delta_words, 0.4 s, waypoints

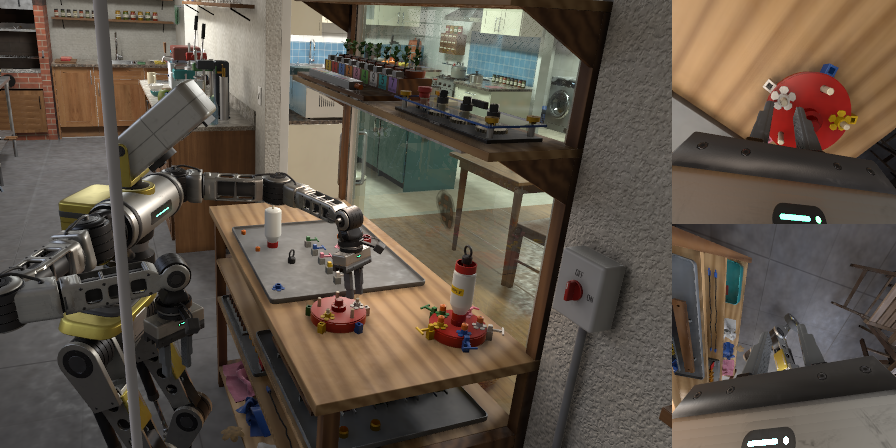R -289 695 1008, 0 100 0, -63 0 -78, 37. L 88 723 1427, 13 99 -11, -65 0 -76, 29. Base. Camera 796, 2 35 94, 100 -5 0

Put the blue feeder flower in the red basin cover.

R right 0 L left 115 up 13 away 70 cw 16 open 3 B500500500
